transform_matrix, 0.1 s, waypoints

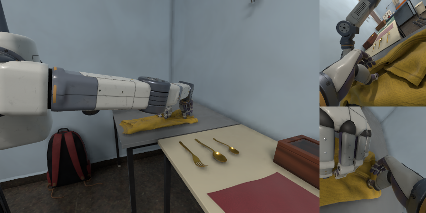R 755 75 806, 21 1 -98, 55 83 12, 23, tips 15 28 124, 21 65 125, 4 65 126, -13 65 122, -28 67 110. L 633 105 811, 15 -48 -86, -10 86 -50, 29, tips 15 -25 124, 21 -68 125, 4 -69 125, -13 -68 122, -28 -69 110. Camera 186 -601 1142, 49 82 -31, 86 -51 0
right matrix: -0.809 0.549 0.210 0.755 0.563 0.827 0.006 0.075 -0.170 0.123 -0.978 0.806; gripper: 0.023; thumb: 0.015 0.028 0.124; index: 0.021 0.065 0.125; middle: 0.004 0.065 0.126; ring: -0.013 0.065 0.122; little: -0.028 0.067 0.110
left matrix: -0.983 -0.104 0.151 0.633 -0.166 0.859 -0.484 0.105 -0.080 -0.501 -0.862 0.811; gripper: 0.029; thumb: 0.015 -0.025 0.124; index: 0.021 -0.068 0.125; middle: 0.004 -0.069 0.125; ring: -0.013 -0.068 0.122; little: -0.028 -0.069 0.110

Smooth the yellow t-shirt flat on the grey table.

right matrix: -0.815 0.542 0.205 0.755 0.553 0.833 -0.002 0.075 -0.171 0.111 -0.979 0.807; gripper: 0.026; thumb: 0.015 0.027 0.124; index: 0.020 0.068 0.125; middle: 0.004 0.068 0.125; ring: -0.013 0.067 0.122; little: -0.027 0.069 0.110
left matrix: -0.983 -0.106 0.151 0.634 -0.166 0.863 -0.476 0.108 -0.080 -0.493 -0.866 0.815; gripper: 0.030; index: 0.021 -0.069 0.126; middle: 0.004 -0.070 0.125; ring: -0.013 -0.069 0.122; little: -0.027 -0.071 0.109
